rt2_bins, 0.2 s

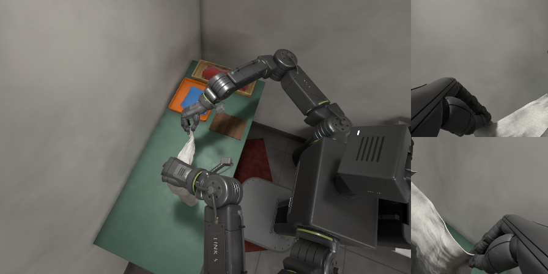R 540 -55 1099, -8 55 -83, 93 35 14, 0, tips 12 32 105, 17 41 105, 4 40 106, -10 39 103, -23 40 92. L 511 113 1205, 35 -4 -94, -93 12 -35, 0, tips 12 -37 104, 19 -38 104, 5 -42 106, -11 -39 103, -24 -40 92. Base. Camera 371 216 1783, 14 -37 -92, -94 -35 -1

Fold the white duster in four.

0 124 122 147 113 114 117 255 128 128 128 128 128 128 128 128 128 128 128 128 128 128 128 127 131 126 128 127 134 255 128 128 128 128 128 128 128 128 128 128 128 128 128 128 128 128 128 128
